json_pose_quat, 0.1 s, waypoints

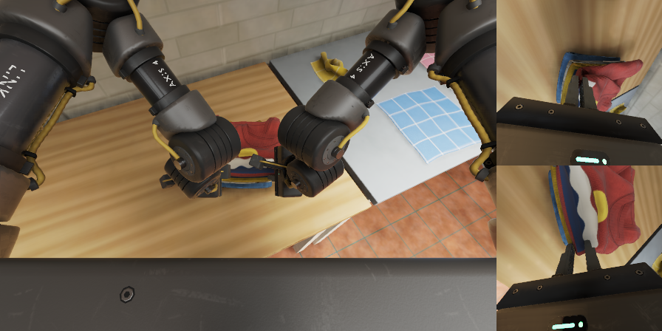R 405 -64 101, 45 25 -86, 88 1 47, 20. L 407 77 96, 47 -9 -88, 88 1 47, 5. Base. Head 0 60. Camera 117 0 639, 50 0 -87, 0 -100 0
{"right": {"position": [0.405, -0.064, 0.101], "rotation": [0.083, 0.655, 0.707, 0.253], "gripper": 0.020}, "left": {"position": [0.407, 0.077, 0.096], "rotation": [0.203, 0.689, 0.682, 0.138], "gripper": 0.005}, "base": [0.000, 0.000, 0.000], "head": [0.000, 1.052]}

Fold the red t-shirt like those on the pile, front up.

{"right": {"rotation": [0.081, 0.656, 0.709, 0.248], "gripper": 0.015}, "left": {"position": [0.407, 0.076, 0.097], "rotation": [0.204, 0.688, 0.682, 0.139]}, "base": [0.000, 0.000, 0.001], "head": [-0.003, 1.051]}
